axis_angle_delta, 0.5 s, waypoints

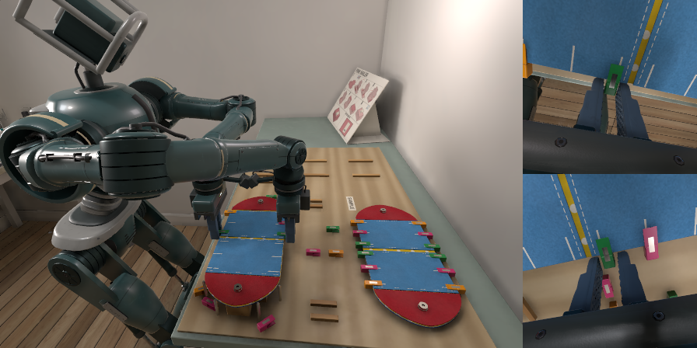R 511 -131 52, 1 0 -100, 0 100 0, 19. L 329 -131 51, -1 0 -100, 0 -100 0, 15. Base. Camera 547 -679 494, -15 88 -45, 99 14 -7

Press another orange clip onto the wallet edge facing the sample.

right position: 0.0 -0.4 2.8; rotation: -0.03 0.13 0.99 2.0; gripper: 2.2
left position: -0.2 0.3 3.3; rotation: -0.08 -0.21 0.97 2.8; gripper: 2.2
base: 0.0 0.0 0.0
